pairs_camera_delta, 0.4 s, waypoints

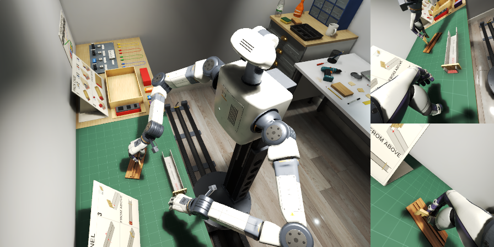R -250 188 1245, -3 67 75, -96 19 -21, 1, tips 15 38 124, 24 53 126, 6 54 125, -10 42 56, -22 42 51. L -10 392 1084, -3 67 75, 80 46 -38, 64, tips 15 -8 125, 21 -86 126, 4 -86 126, -12 -87 121, -28 -89 109. Base. Camera 1169, 3 -66 -75

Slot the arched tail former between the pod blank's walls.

R: position x=+38 y=-9 z=+8 rotation rx=+0.6 ry=-20.8 rz=-23.3 grip=-1 thumb thumb_x=+2 thumb_y=+17 thumb_z=-6 index index_x=-2 index_y=-10 index_z=-4 middle middle_x=-1 middle_y=-7 middle_z=-4 ring ring_x=+0 ring_y=+0 ring_z=+1 little little_x=+1 little_y=-1 little_z=+1 | L: position x=+0 y=+0 z=+0 grip=+1 thumb thumb_x=+0 thumb_y=+0 thumb_z=+0 index index_x=+0 index_y=+0 index_z=+0 middle middle_x=+0 middle_y=+0 middle_z=+0 ring ring_x=+0 ring_y=+1 ring_z=+0 little little_x=+0 little_y=-1 little_z=+0 | base forward=+0 left=+0 turn_left=+0.0
